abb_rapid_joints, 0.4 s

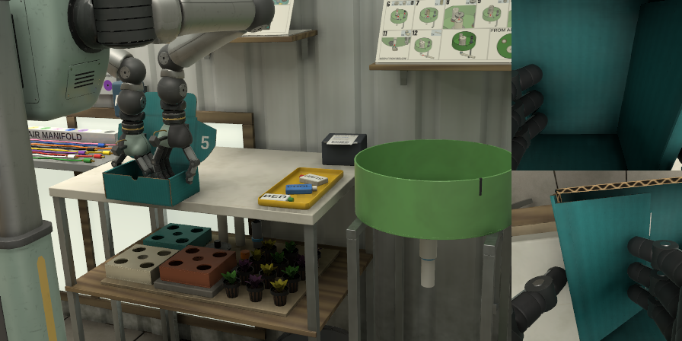R joints 91 22 -114 109 -65 -7 86, 435 -74 882, 0 3 -100, 2 100 3, 50, tips 0 -34 145, 23 34 147, 0 34 147, -23 34 147. L joints 91 14 -123 100 -63 -4 85, 455 87 845, 0 9 -100, 0 100 9, 88, tips 0 53 145, 23 -52 147, 0 -53 147, -23 -51 147. Torso joints 801. Base. Camera -975 -1035 1371, 85 44 -28, 44 -89 -6
T_ROB_R: MoveAbsJ [90.6,21.9,-114.5,108.6,-65.0,-6.8,85.9], vmax, fine, tool0;
T_ROB_R: g_MoveTo 50.4;
T_ROB_R: Set_thumb [0.0,-34.2,144.7];
T_ROB_R: Set_index [23.0,33.8,146.8];
T_ROB_R: Set_middle [0.0,33.9,146.8];
T_ROB_R: Set_ring [-23.0,34.1,146.6];
T_ROB_L: MoveAbsJ [91.4,13.8,-122.9,99.6,-62.7,-4.5,84.6], vmax, fine, tool0;
T_ROB_L: g_MoveTo 88.1;
T_ROB_L: Set_thumb [0.0,52.9,144.9];
T_ROB_L: Set_index [23.0,-52.2,146.5];
T_ROB_L: Set_middle [0.0,-52.9,146.6];
T_ROB_L: Set_ring [-23.0,-51.0,146.7];
Set_torso [800.9];
Set_base [0.0,0.0,0.0];

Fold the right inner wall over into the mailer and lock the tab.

T_ROB_R: MoveAbsJ [90.5,20.9,-115.1,107.8,-65.3,-7.0,86.2], vmax, fine, tool0;
T_ROB_R: g_MoveTo 45.3;
T_ROB_R: Set_thumb [0.0,-29.2,144.7];
T_ROB_R: Set_middle [0.0,32.9,146.8];
T_ROB_R: Set_ring [-23.0,35.0,146.6];
T_ROB_L: MoveAbsJ [90.4,11.5,-123.9,97.3,-64.0,-4.4,85.2], vmax, fine, tool0;
T_ROB_L: g_MoveTo 89.6;
T_ROB_L: Set_thumb [0.0,53.6,144.8];
T_ROB_L: Set_index [23.0,-46.2,147.6];
T_ROB_L: Set_middle [0.0,-54.3,147.5];
T_ROB_L: Set_ring [-23.0,-56.7,146.6];
